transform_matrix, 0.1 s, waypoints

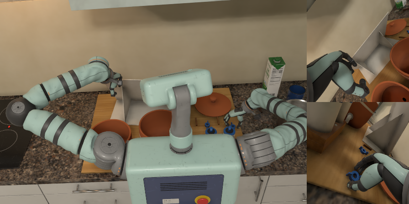R 486 -282 26, -11 4 -99, 28 96 1, 34, tips 12 16 105, 18 63 106, 3 63 105. L 412 237 346, 0 0 -100, -97 25 0, 26, tips 14 -13 90, 13 -65 91, 5 -36 62. Base. Camera -557 34 1127, 75 5 -66, 0 -100 -7
right matrix: -0.955 0.277 -0.105 0.486 0.274 0.961 0.044 -0.282 0.113 0.014 -0.993 0.026; gripper: 0.034; thumb: 0.012 0.016 0.105; index: 0.018 0.063 0.106; middle: 0.003 0.063 0.105
left matrix: -0.251 -0.968 0.000 0.412 -0.968 0.251 0.004 0.237 -0.004 0.001 -1.000 0.346; gripper: 0.026; thumb: 0.014 -0.013 0.090; index: 0.013 -0.065 0.091; middle: 0.005 -0.036 0.062
base: 0.000 0.000 0.000

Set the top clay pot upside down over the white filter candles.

right matrix: -0.957 0.268 -0.111 0.485 0.265 0.963 0.044 -0.283 0.118 0.013 -0.993 0.026; gripper: 0.038; thumb: 0.012 0.013 0.105; index: 0.018 0.065 0.106; middle: 0.003 0.065 0.105
left matrix: -0.251 -0.968 0.000 0.412 -0.968 0.251 0.004 0.236 -0.004 0.001 -1.000 0.346; index: 0.013 -0.066 0.092
